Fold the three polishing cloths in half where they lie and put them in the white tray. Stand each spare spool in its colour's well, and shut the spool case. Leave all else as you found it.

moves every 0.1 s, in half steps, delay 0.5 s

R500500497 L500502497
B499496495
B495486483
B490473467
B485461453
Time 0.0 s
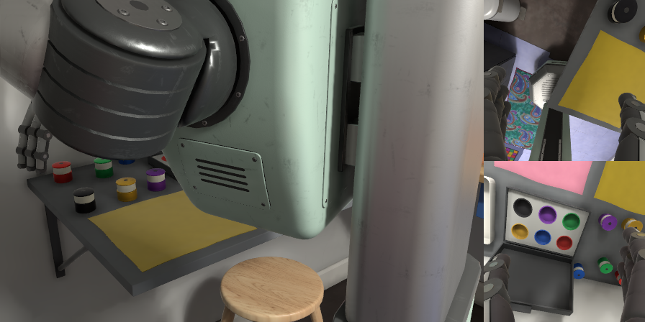C520 R472558547501600500447500415126t500425645i523574647m500574647r477574647e538464514 L424572457500600499553501585126t500576645i523426647m500426647r477426647e411479387

L514498506 B481452443
B479447437
B479448436
B481453441
B483459448
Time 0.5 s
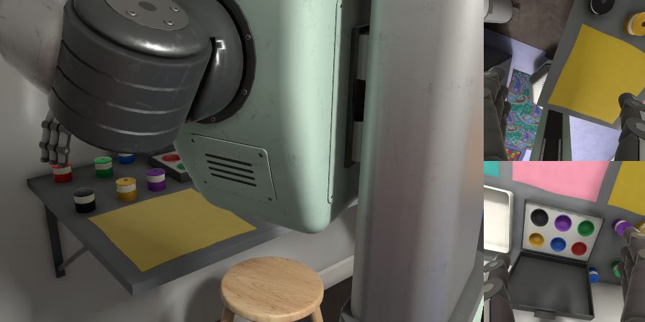C520 R483557552501600500443501418126t500425645i523574647m500574647r477574647e549464517 L430572465501600500557500582126t500576645i523426647m500426647r477426647e415479396

B488470462
R494500494 B493483478
hold
hold
hold
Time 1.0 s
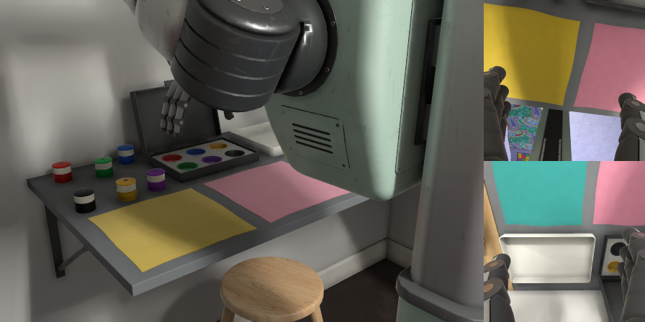C520 R555558575500600499424499434126t500425645i523574647m500574647r477574647e603464524 L482571503499600499575501566126t500576645i523426647m500426647r477426647e445479437

hold
hold
hold
hold
hold
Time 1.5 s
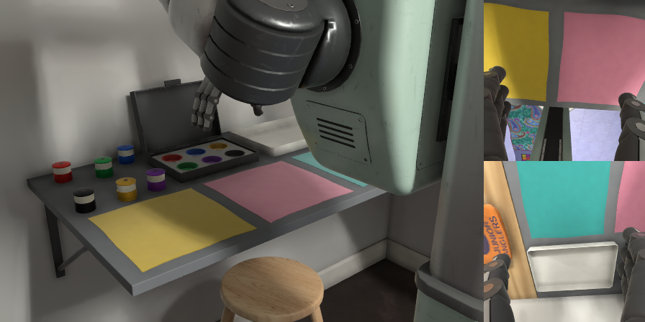C520 R569558576500600499421500439126t500425645i523574647m500574647r477574647e619464523 L493572509500600499579501561126t500576645i523426647m500426647r477426647e456479447

hold
hold
hold
R504500499
R507496499501502501500
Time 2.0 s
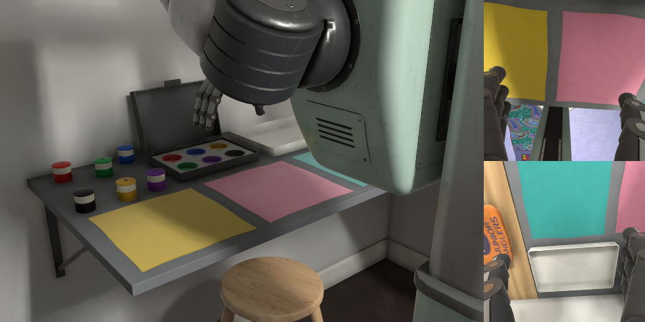C520 R570558576500600499421500439126t500425645i523574647m500574647r477574647e620464523 L493571509499600499579501561126t500576645i523426647m500426647r477426647e457479448

R510494499
R516492502501502501500
R521492505501504504500
R527490505503504506500
R532488505503504506500
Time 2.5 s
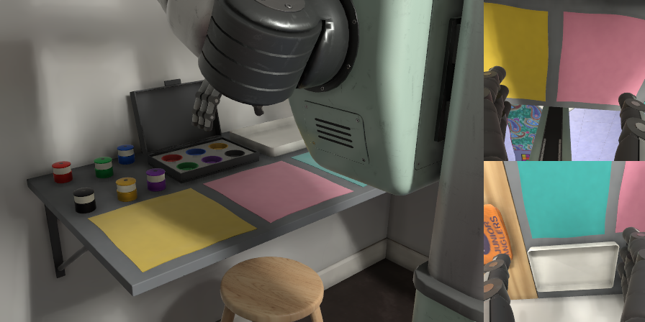C520 R570558577500600499421500439126t500425645i523574647m500574647r477574647e620464523 L493572509500600499579501561126t500576645i523426647m500426647r477426647e456479448

R535486505503506506500e524498485
R537486507504506507500e529498484
R540488504503506509500e534504484
R544490503501506510500e540508484
R544492503501506510500e541512483
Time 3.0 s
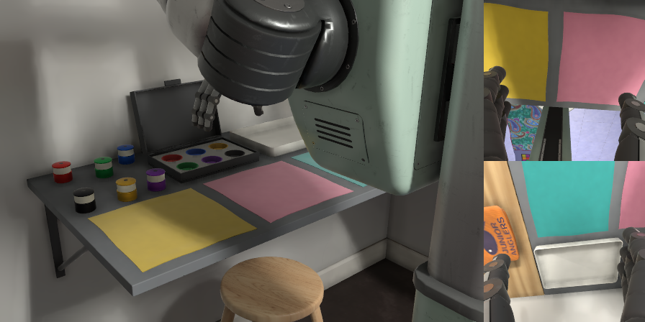C520 R575556578497600501419498441126t500425645i523574647m500574647r477574647e626464521 L493572509500600499579501561126t500576645i523426647m500426647r477426647e456479448

R544494503503506511500e543514481
R544498500501506513500e547520480
R543502495501506513500e547524483
R538508494501504516500e547530483
R533512494500504517500
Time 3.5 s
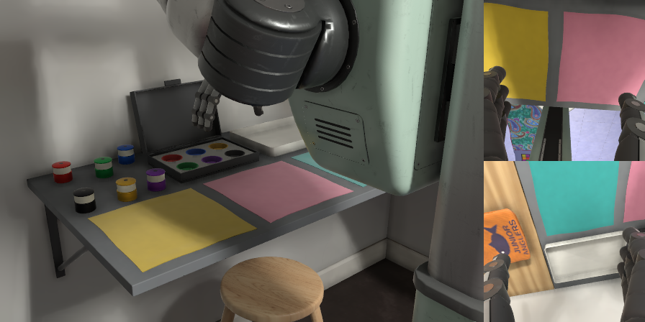C520 R585552580489599503417493445126t500425645i523574647m500574647r477574647e636466516 L493572509500600499579501561126t500576645i523426647m500426647r477426647e456479448

R527516491500502517500
R520520489500500517500
R510526488499498520500
R502528487499496520500
R492530486499494520500e530558499
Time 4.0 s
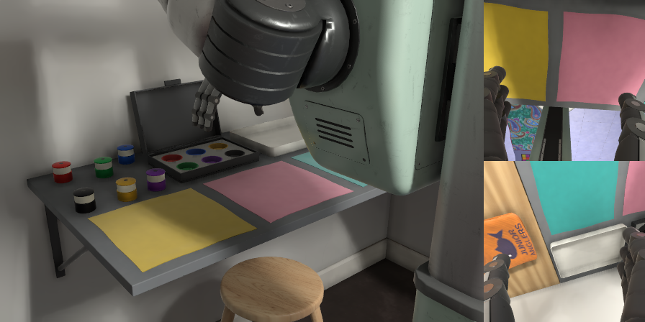C520 R597552581475597505416481450126t500425645i523574647m500574647r477574647e650472510 L493572509500600499579501561126t500576645i523426647m500426647r477426647e456479448

R482534484498492521500e527568505
R469538482498490521500e518568510
R459538481498486518500e511566514
R448540477498482518500e499566523
R438542473500480517500e494568525
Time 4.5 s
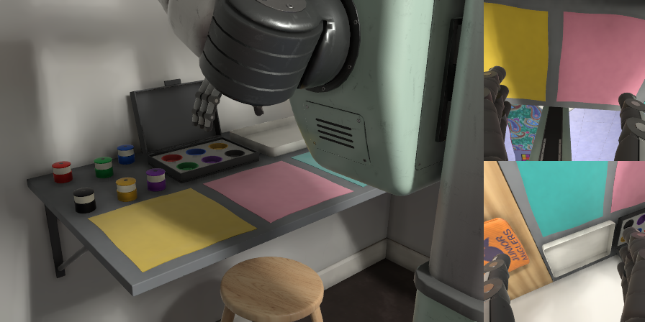C520 R600559579458591504421465449126t500425645i523574647m500574647r477574647e662485507 L493572509500600499579501561126t500576645i523426647m500426647r477426647e456479448

R430542470500478514500e488564531
R420542465500474514500e476564539
R415540462501470513500
R408534461504466510500
R409528457504466507500e453544550
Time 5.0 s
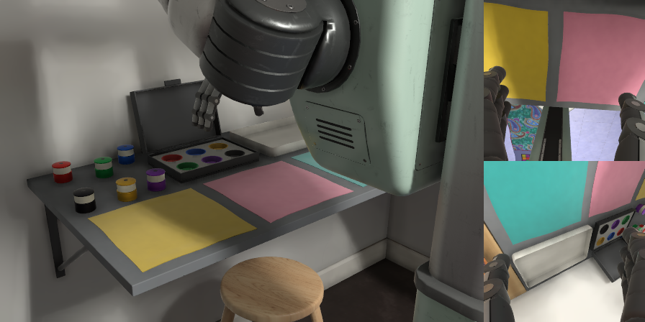C520 R589569574442581495437451441126t500425645i523574647m500574647r477574647e667503509 L493572509500600499579501561126t500576645i523426647m500426647r477426647e456479448

R409520454507464507500e449528545
R409510454510462504500e441516548
R415510451513462502500e439510549
R421504454514462500500e437496544
R429500457514462500500e434492544
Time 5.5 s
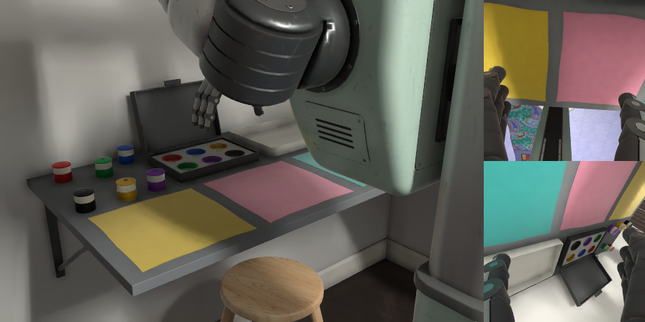C520 R566579564436574479461445426126t500425645i523574647m500574647r477574647e660520519 L493572509500600499579501561126t500576645i523426647m500426647r477426647e456479448

R437498460517462498500e433484539
R447498462518464496500e438472534
R454494466520466495500e440464530
R463492472520466492500e438458528
R469492479521468491500e437452521
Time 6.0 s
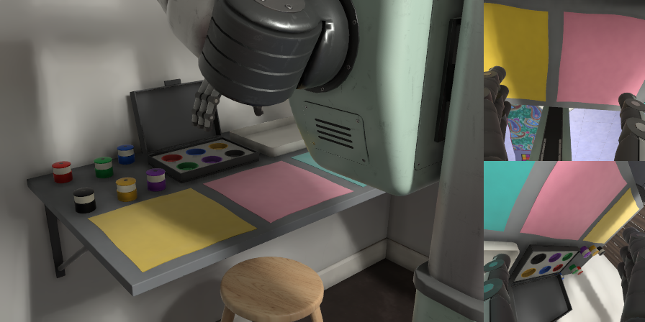C520 R543581552445575464493453412126t500425645i523574647m500574647r477574647e645523531 L493572509500600499579501561126t500576645i523426647m500426647r477426647e456479448

R476492484523470489500e440450515
R485490490523472489500e446448510
R490488496523474489500e450448506
R494488500522476488500e455446502
R498486504522478488500e456444497
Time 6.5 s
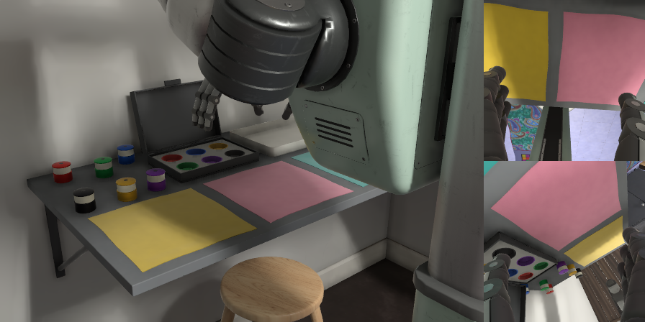C520 R530580544462584463522469407126t500425645i523574647m500574647r477574647e628516540 L493572509500600499579501561126t500576645i523426647m500426647r477426647e456479448

R503484509522480488500e462446495
R507484510520482489500e468450492
R508484512517486489500e469454491
R510484513517488489500e472456488
R508484514516488490500e475460488
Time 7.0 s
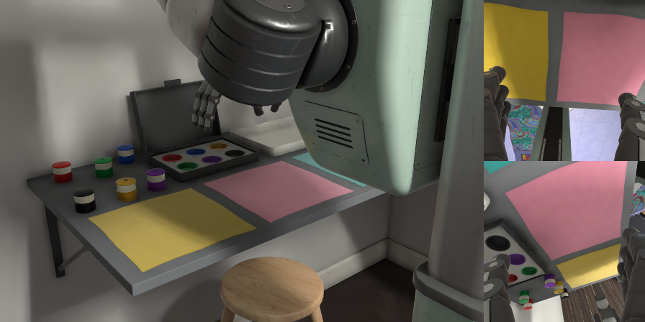C520 R528578543477593472541483410126t500425645i523574647m500574647r477574647e615502542 L493572509500600499579501561126t500576645i523426647m500426647r477426647e456479448

R508484512513490490500e478466488
R508484512513492490500e480468488
R510488510512494492500e485472490
R508490509509496495500e486476491
R506492506507496496500
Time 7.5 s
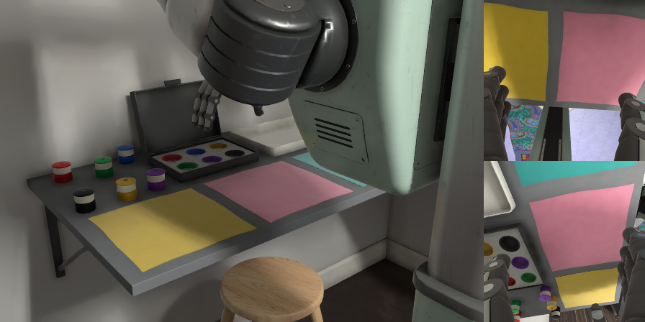C520 R530573548492599489555495416126t500425645i523574647m500574647r477574647e608489540 L493572509500600499579501561126t500576645i523426647m500426647r477426647e456479448

R504494502
R503496500503498497500
hold
hold
hold
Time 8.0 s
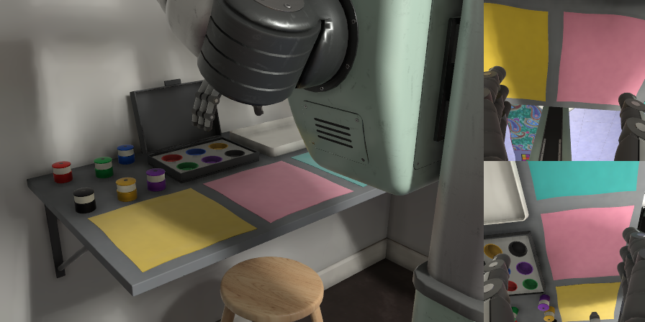C520 R533569552499600498559499420126t500425645i523574647m500574647r477574647e604481537 L493572509500600499579501561126t500576645i523426647m500426647r477426647e456479448

hold
hold
R500502494
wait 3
R496502496t500503500i500497500m500497500r500497500 L486502491500494500500t500496500i500504500m500504500r500504500e497490491
R493502493t500507500i500493500m500493500r500493500 L474504484500490500500t500493500i500507500m500507500r500507500e492482480
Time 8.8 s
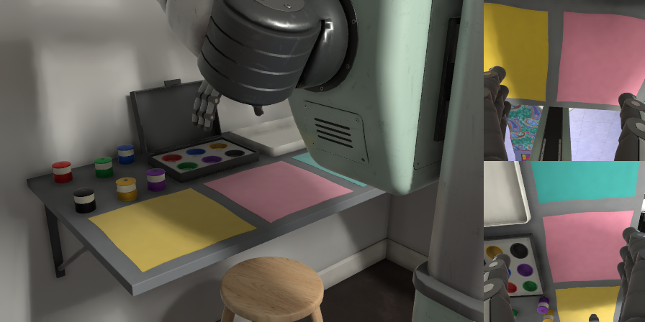C520 R533569552500600500561500420126t500425645i523574647m500574647r477574647e603480536 L493572509500600499579501561126t500576645i523426647m500426647r477426647e456479448

R489502491t500509500i500491500m500491500r500491500 L464504479500486500500t500490500i500509500m500509500r500509500e482488476
R488502490t500510500i500490500m500490500r500490500 L458504476500484500500t500490500i500510500m500510500r500510500
R483504488t500509500i500490500m500490500r500490500 L455506476500482500500t500491500i500510500m500510500r500510500
R479506487t500508499i500490499m500490499r500490499 L453508473500480500500t500492500i500510500m500510500r500510500
R476508484t500506499i500489499m500489499r500489499 L450508473500478500500t500494500i500511500m500511500r500511500
R472508479t500506500i500489500m500489500r500489500 L447510473500478500500t500494500i500511500m500511500r500511500
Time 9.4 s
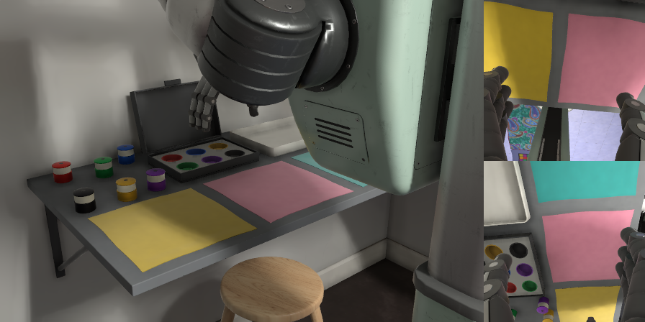C520 R532569552500600500561500420124t500428645i523570647m500570647r477570647e603480536 L490572508500600499577501564124t500572645i523430647m500430647r477430647e456477446

R467508477t500507500i500489500m500489500r500489500 L446512472500476500500t500493500i500511500m500511500r500511500
R461508474t500508499i500489500m500489500r500489500e460496496 L446512472500474500500t500492499i500511500m500511500r500511500
R457512469t500509500i500489500m500489500r500489500e455496496 L446514472500472500500t500492499i500511500m500511500r500511500
R454512466t500510500i500489500m500489500r500489500 L446516472501472501500t500491500i500512500m500512500r500512500
R451514463t500510500i500489500m500489500r500489500 L447518473501472501500t500490500i500511500m500511500r500511500
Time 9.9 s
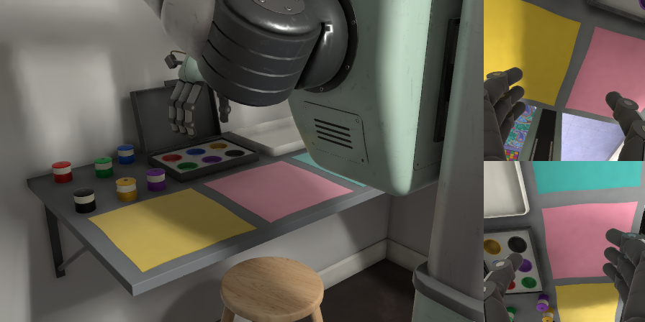C520 R528570549500600500561500420098t500440645i523555647m500555647r477555647e598480537 L479573502500600499566501576098t500560646i523444647m500444647r477444647e447478438

R446516460t500510500i500495500m500495500r500495500 L448518475500470500500t500490500i500505500m500505500r500505500
R443518460t500510500i500495500m500495500r500495500 L453518476500470500500t500490500i500504500m500504500r500504500
R443520458t500510500 L453520476500468500500t500490500
R442522456t500503500i500499500m500499500r500499500 L455524479500468500500t500493500i500501500m500501500r500501500
R442524456t500506499i500496500m500496500r500496500 L458524479500468500500t500494499i500505499m500505499r500505499
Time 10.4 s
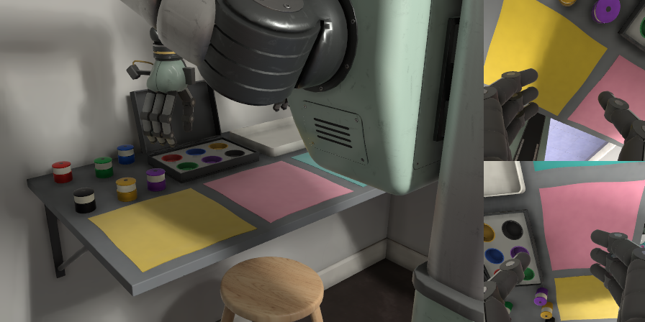C520 R517573542501600500561500420069t500451645i523537646m500537646r477537646e588480536 L463577494500600500543500590069t500549645i523463647m500463647r477463647e438481429

R442524459t500502500i500499500m500499500r500499500e435510479 L461526482500470500500t500499500i500501500m500501500r500501500e488512484
R443526458t500505500 L465526484500470500500t500497500
R444528459t500507499i500498500m500498500r500498500 L469526485501470501500t500493499i500502500m500502500r500502500
R449530463t500513497i500494499m500494499r500494499 L473528487501470501500t500487497i500506499m500506499r500506499
R453532468t500501500i500501500m500501500r500501500 L475528491500470500500t500499500i500499500m500499500r500499500
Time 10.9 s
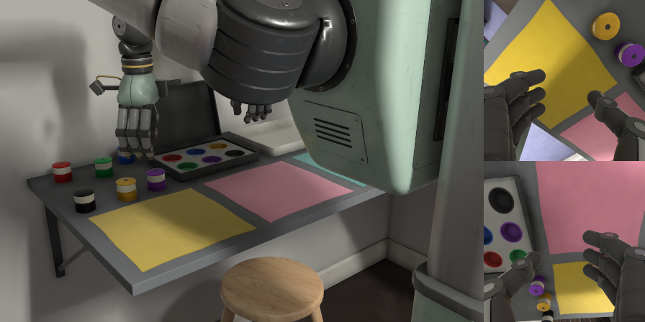C520 R501578531501600500561499420049t500464645i523530647m500530647r477530647e571483534 L449582488500600500515500599049t500536645i523470647m500470647r477470647e431487421

R457534469 L479528492500472500500
R463534472 L482528492500472500500
R467534474 L486530494500472500500
R471536478 L487528495500474500500
R476536484 L492528497500476500500
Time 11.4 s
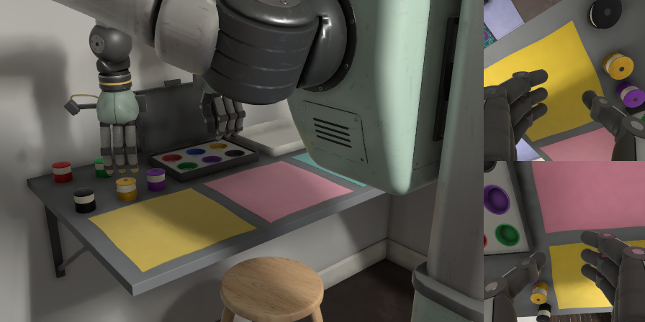C520 R485585520501600500561499420037t500472644i523526646m500526646r477526646e555487528 L439589484500600500486500599037t500528644i523473647m500473647r477473647e427491416

R482534487 L494526497500478500500
R485530490 L496524498500480503500
R489530491 L497522500500482503500
R493528496 L500522500500484500500
R496526498 L500520500500486500500
